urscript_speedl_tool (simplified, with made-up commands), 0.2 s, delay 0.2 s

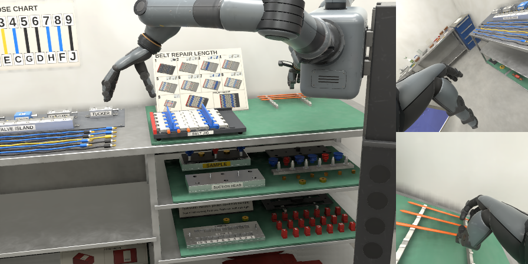R 431 518 2245, -10 97 21, 18 -19 97, 4, tips 18 32 108, 25 61 109, 6 44 75, -13 40 67. L -194 295 1262, 0 100 0, 100 0 4, 96, tips 17 13 122, 29 -106 123, 6 -107 125, -18 -107 121. Base. Camera 598, -1 31 95, 100 3 0

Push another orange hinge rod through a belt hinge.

right: speedl(in_tool([0.000, -0.001, 0.007, 0.00, 0.00, 0.00]), a=5)
right: rq_move(245)
right: set_thumb([0.000, 0.000, 0.000])
right: set_index([0.000, 0.000, 0.000])
right: set_middle([0.000, 0.000, 0.000])
right: set_ring([0.000, 0.000, 0.000])
left: speedl(in_tool([0.000, 0.000, 0.000, 0.00, 0.00, 0.00]), a=5)
left: rq_move(0)
left: set_thumb([0.000, 0.000, 0.000])
left: set_index([0.000, 0.000, 0.000])
left: set_middle([0.000, 0.000, 0.000])
left: set_ring([0.000, 0.000, 0.000])
set_base([0.000, 0.000, 0.00])
